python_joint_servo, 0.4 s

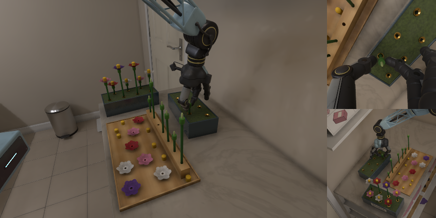R joints -19 41 6 85 6 54 -21, 744 337 124, -5 15 -99, 75 66 6, 18, tips 0 -23 174, 30 96 176, 0 19 176, -30 96 176. Torso joints 440. Camera 543 -266 479, 13 85 -51, 98 -18 -5
arm.servo_j([-0.328, 0.712, 0.111, 1.481, 0.104, 0.941, -0.374])
arm.gripper.move(0.018)
arm.move_thumb(0.000, -0.023, 0.174)
arm.move_index(0.030, 0.096, 0.176)
arm.move_middle(0.000, 0.019, 0.176)
arm.move_ring(-0.030, 0.096, 0.176)
torso.move(0.440)

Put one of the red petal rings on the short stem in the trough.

arm.servo_j([-0.337, 0.665, 0.122, 1.473, 0.091, 0.996, -0.383])
arm.gripper.move(0.029)
arm.move_thumb(0.000, -0.028, 0.176)
arm.move_index(0.030, 0.120, 0.161)
arm.move_middle(0.000, 0.026, 0.178)
arm.move_ring(-0.030, 0.120, 0.161)
